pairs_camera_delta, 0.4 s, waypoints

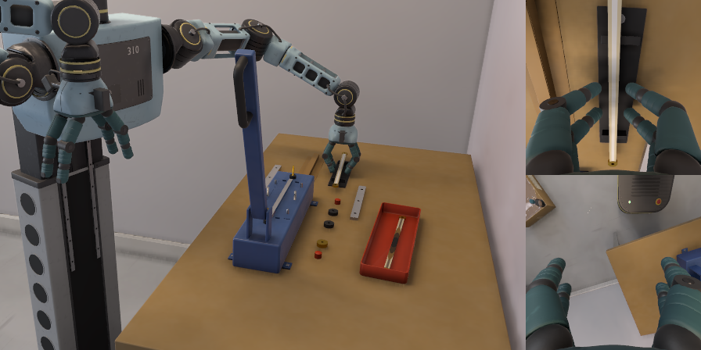R -279 -25 915, -3 92 38, 57 -30 77, 112, tips 19 -66 131, 19 66 131, -19 66 131, -19 -66 131. L 230 -24 1689, -3 92 39, 97 11 -20, 28, tips 19 22 131, 19 -22 131, -19 -22 131, -19 22 131. Base. Camera 640, 3 -92 -38

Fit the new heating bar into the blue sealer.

L: position x=+0 y=+1 z=+0 grip=-17 thumb thumb_x=+0 thumb_y=-9 thumb_z=+0 index index_x=+0 index_y=+10 index_z=+0 middle middle_x=+0 middle_y=+10 middle_z=+0 ring ring_x=+0 ring_y=-8 ring_z=+0
